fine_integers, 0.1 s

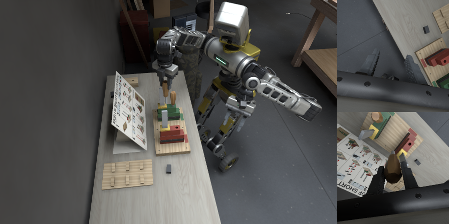R 507 22 392, -1 0 -100, -37 93 0, 33. L 385 357 333, 40 15 -91, 34 -94 0, 53. Base. Camera 970 711 1102, -39 -56 -74, -82 58 -1
50705,2191,39172,5830,-30813,-29,3285,38515,35700,33257,-29501,-5106,-6510,5314,0,0,0

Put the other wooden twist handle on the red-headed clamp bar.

50638,2306,39193,5897,-30801,-24,0,38422,35827,33258,-29508,-5112,-6517,5313,1,-1,624
